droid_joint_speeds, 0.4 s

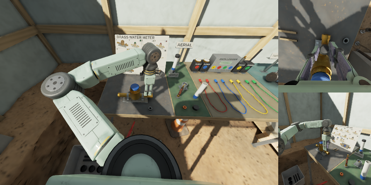R joints -57 98 77 121 76 97 16, 627 -31 81, 0 0 -100, -99 -15 0, 32. Torso joints 619. Camera 233 3 522, 65 3 -76, 4 -100 0

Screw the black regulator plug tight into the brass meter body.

[0.03, 0.15, -0.22, -0.13, -0.22, 0.14, 0.03, 0.73, 0.000]
